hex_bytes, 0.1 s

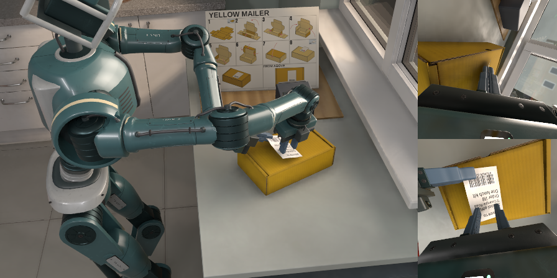R 192 943 1074, -12 97 20, 88 1 48, 30. L 136 953 1134, 76 50 41, 44 -86 24, 0. Base. Camera 1056, -3 64 77, 100 5 0

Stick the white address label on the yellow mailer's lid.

7F57FE84E7F37FF7FDB97800800800800800800FFF800800800
